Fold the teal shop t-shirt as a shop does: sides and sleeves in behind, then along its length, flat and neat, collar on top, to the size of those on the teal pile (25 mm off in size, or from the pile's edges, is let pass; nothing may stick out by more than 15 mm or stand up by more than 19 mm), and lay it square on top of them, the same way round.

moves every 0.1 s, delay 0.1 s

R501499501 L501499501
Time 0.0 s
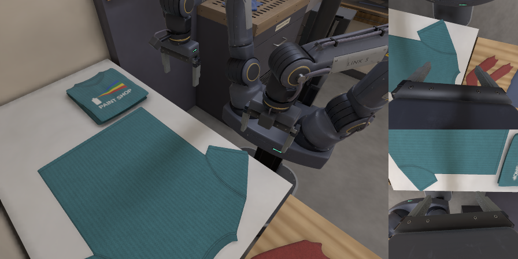C549 R488614404500600500421500561110e533553468 L546624347500600500579500439110e622552359

B499497499
B496489498
B492477495
B488466493
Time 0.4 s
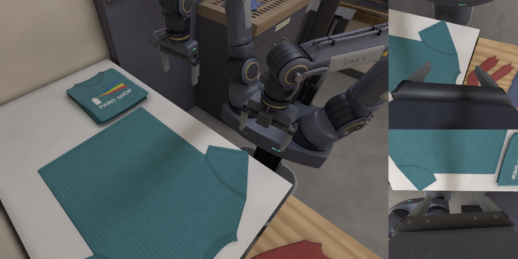C549 R486614407500600501421500562110e532553470 L544624349500600500579500439110e621552361

R499500503 B484456490
B481448489
B480443488
L501500500 B479439487
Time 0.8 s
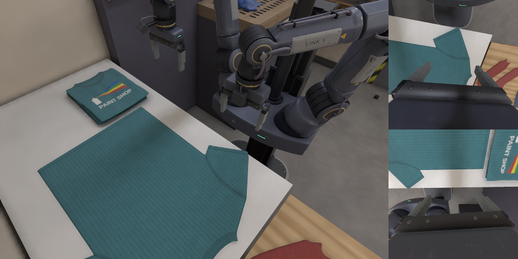C549 R475614428500600500423500564110e523553488 L531623369500600500577500436110e609552376

B478438486
B478438486
B479442487
B481447489
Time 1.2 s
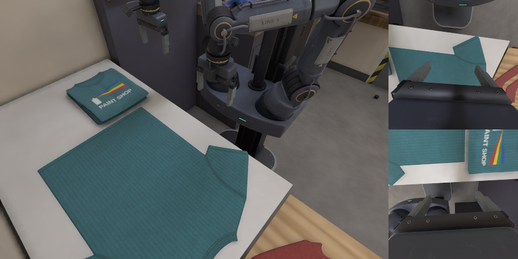C549 R460614457500600500426500567110e511553514 L513624396500600500574500433110e592552399

B484454490
B487464492
B491474494
B495486497
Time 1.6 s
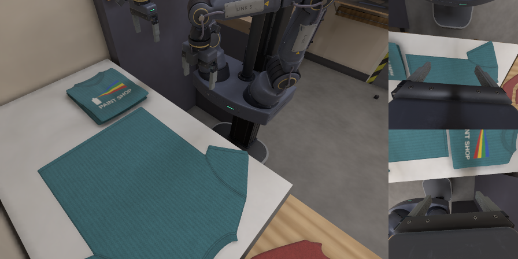C549 R450614477500600500428500569110e502553535 L502624414500600500573500431110e580552417

hold
hold
hold
hold
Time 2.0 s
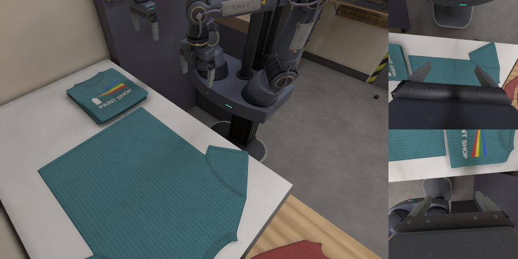C549 R450614479500600500428500569110e501553538 L501624416500600500572500431110e578552420

hold
hold
hold
R499504496500495500495 L507504496500503500495
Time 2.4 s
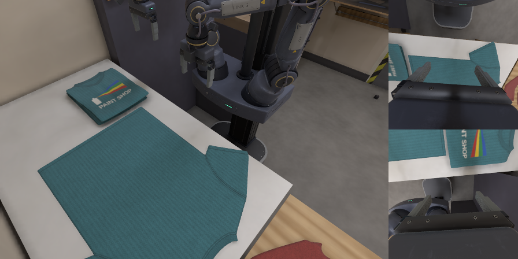C549 R449614480500600500428500569110e501553538 L501624416500600500572500431110e578552420

R497510491500490500490 L513508491500507500490
R496513487500488500500 L516511487500509500500
R496514486500487500484 L518513486500510500484
R495516486500485501500 L519514485500511500500
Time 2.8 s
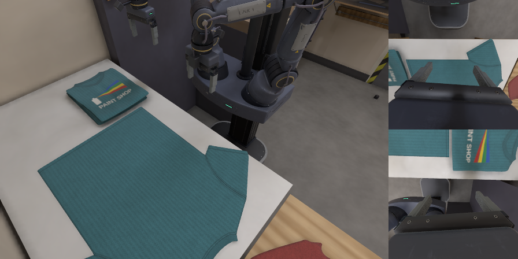C549 R447618475501600500419500558108e497553536 L506628412500600500565500424095e581552419

R495517486500484501486 L519515484500512500493
R495519485500484500500 L520516484500512500500
R494520484499483500494 L521518484500512500493
R493521484499482500500 L522518483500512500500
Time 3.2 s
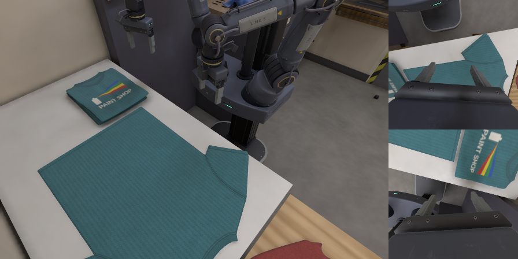C549 R445626469500600501407500538081e490554532 L514635405500600501551500414081e586552418

R494522484500482500493 L522519483499513500493
R494523483500482501500 L521520484499513501500
R494524484500482501493 L520520484500513500494
R494525485500481500500 L520521484500513500500
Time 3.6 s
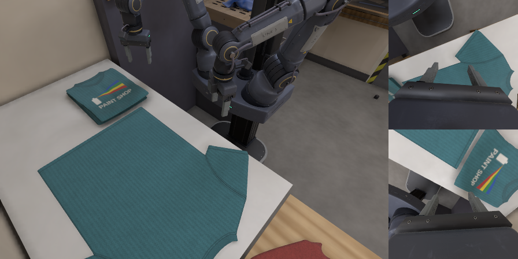C549 R441636461500600500401500511068e482556526 L522643398500600500533500406067e591553417

R494525486499481500495 L519522484500512500494
R494525486499482501500 L519522486500512500500
R495526487500483501494 L518522487500511500495
R495526488500483500500 L516522488499511500500
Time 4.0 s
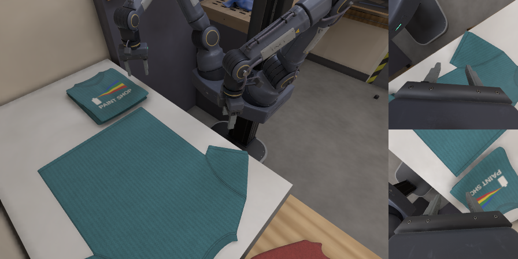C549 R438648455500600500401500484056e473559520 L530653391500600500515500401056e592553416

R495527489500482500495 L515523488499511500495
R495527491500483500500 L514523490500510500500
R496528492499483500496 L514524491500509500495
R496528492499483500500 L513524491500510500500
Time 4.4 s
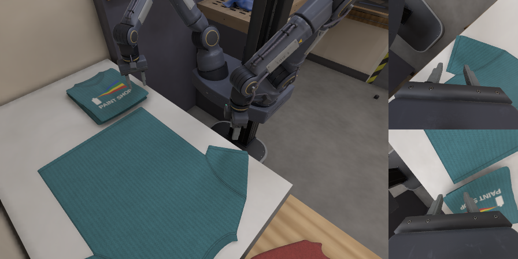C549 R436660450500600500409500459047e465564514 L536663386500600500500500400046e591554413

R497528492500482501496 L512524491500510500496
R497528493500483501500 L511523492500509500500
R497528494500485500500 L511523494500508500500
R498525496500488500500 L508521495499506500500
